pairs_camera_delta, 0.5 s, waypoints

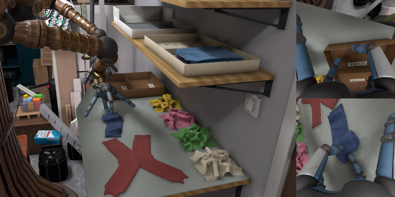R -213 81 1572, 29 93 -24, -36 33 87, 22, tips 0 -20 179, 143 0 161, 0 22 179, -146 0 157. L -305 -132 1817, -3 91 41, -82 -25 51, 50, tips 0 35 179, 146 0 158, 0 -35 179, -146 0 157. Camera 1552, 3 -91 -41

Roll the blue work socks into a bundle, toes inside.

R: position x=+2 y=+6 z=-2 grip=-22 thumb thumb_x=+0 thumb_y=+11 thumb_z=-1 index index_x=+3 index_y=+0 index_z=-3 middle middle_x=+0 middle_y=-12 middle_z=-1 ring ring_x=-1 ring_y=+0 ring_z=-1 | L: position x=+0 y=+0 z=+0 grip=+1 thumb thumb_x=+0 thumb_y=+0 thumb_z=+0 index index_x=+0 index_y=+0 index_z=+1 middle middle_x=+0 middle_y=+0 middle_z=+0 ring ring_x=+0 ring_y=+0 ring_z=+0
